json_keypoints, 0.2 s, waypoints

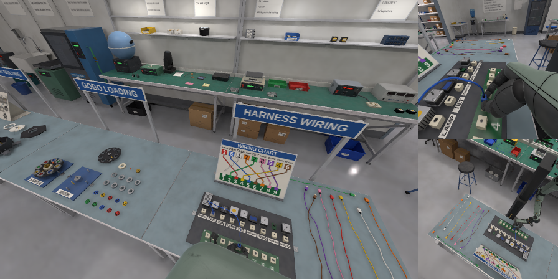R -8 -300 858, -4 -63 -78, -100 6 0, 1, tips 19 42 148, 23 71 150, 9 54 76, -14 51 68. Base. Head -68 42. Camera 61 -77 1740, 27 -69 -67, -93 -37 0
{"arm": {"points": [-3.2, -224.3, 950.9, 2.6, -300.4, 857.7, -18.1, -299.2, 857.8], "thumb": [19.4, 42.4, 148.4], "index": [22.6, 71.1, 150.0], "middle": [8.6, 53.6, 76.3], "ring": [-13.5, 51.4, 67.6]}, "base": [0.0, 0.0, 0.000], "head": [-1.195, 0.734]}

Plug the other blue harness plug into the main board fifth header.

{"arm": {"points": [-4.6, -225.5, 944.9, 0.3, -301.5, 851.5, -19.7, -300.0, 851.5], "thumb": [23.1, 63.5, 140.7], "index": [25.2, 50.6, 142.2], "middle": [8.5, 53.6, 76.2], "ring": [-13.5, 50.6, 68.1]}, "base": [0.7, 0.0, 0.000], "head": [-1.193, 0.734]}
